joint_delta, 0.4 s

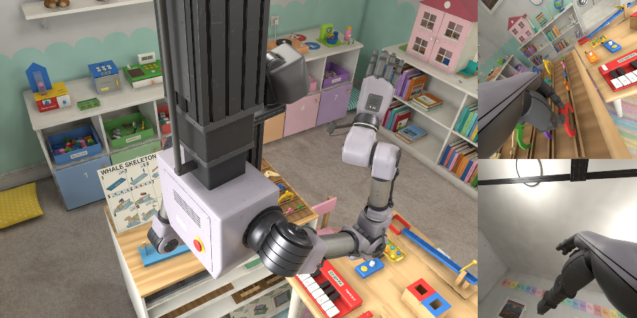R joints 57 6 132 -152 57 -170, 461 -76 909, 87 49 4, -2 -3 100, 96, tips 15 -12 123, 26 105 124, 5 106 125, -16 106 122, -40 102 103. L joints -22 1 107 -4 -46 9, 360 288 82, 4 0 -100, -99 -11 -4, 1, tips 14 -34 124, 21 -57 126, 5 -44 69, -11 -40 61, -27 -38 56. Torso joints 633. Base. Camera -400 -594 1388, 48 60 -64, 79 -61 2

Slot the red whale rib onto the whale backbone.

Rt500500500i500500500r500500500 L469497589435424602499t504488497i499513495m500500497r500499496l500500498 B500500500
